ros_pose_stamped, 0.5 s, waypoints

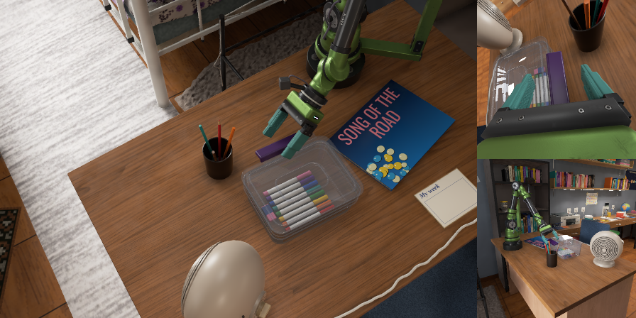R 385 -102 128, 62 -45 -64, -73 -62 -28, 85. Camera 1067 -18 1172, -50 -14 -85, -23 97 -2
pose: {position: {x: 0.3847, y: -0.1021, z: 0.1280}, orientation: {x: 0.796, y: -0.431, z: 0.421, w: 0.054}}
gripper: {position: 0.0846}

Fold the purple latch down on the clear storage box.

pose: {position: {x: 0.3916, y: -0.0964, z: 0.1480}, orientation: {x: 0.783, y: -0.445, z: 0.434, w: 0.018}}
gripper: {position: 0.0845}
